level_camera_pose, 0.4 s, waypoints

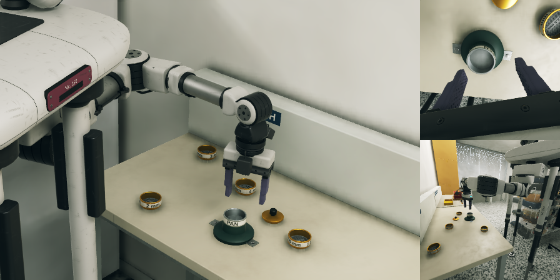R 131 864 1408, -1 100 -1, 94 0 -35, 73. Base. Camera 978, 2 46 89, 100 -5 0
R533716602499600499594500465073 B500500500

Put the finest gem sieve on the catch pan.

R553719598499600500594501465073
